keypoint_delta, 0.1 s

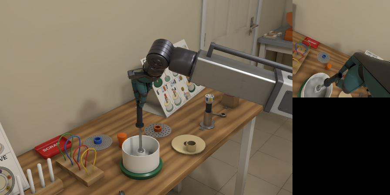R -30 484 960, -2 100 1, -43 -2 90, 0, tips 16 35 122, 16 61 122, 7 33 70, -8 28 64, -17 31 56. Base. Camera 1635, -1 44 90, 100 2 0

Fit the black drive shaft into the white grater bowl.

R499504501502500498502500498t502513495i502487496m500500501r500500499l501500501 B500500500
